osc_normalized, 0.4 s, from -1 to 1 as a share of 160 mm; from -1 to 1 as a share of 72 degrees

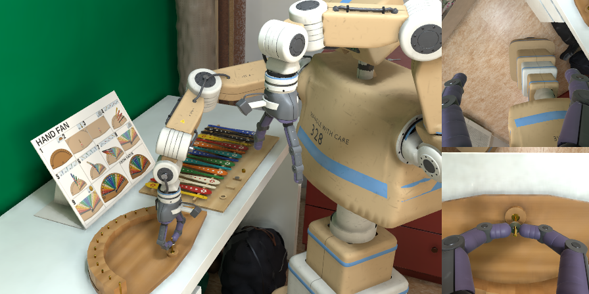R 478 -165 770, 0 0 -100, 79 62 0, 8, tips 0 -13 129, 0 12 130. L 373 169 1168, 0 0 -100, 0 -100 0, 126, tips 0 75 146, 0 -74 147. Base. Camera 887 960 1678, -39 -80 -46, -90 44 0

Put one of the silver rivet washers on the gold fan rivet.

[0.000, -0.003, -0.062, 0.000, 0.000, 0.000, 1.00, 0.000, 0.000, 0.000, 0.000, 0.000, 0.000, 0.000, 0.000, 0.000, 0.000, 0.000, 0.000, -1.00, 0.000, 0.000, 0.000, 0.000, 0.000, 0.000, 0.000, 0.000, 0.000]
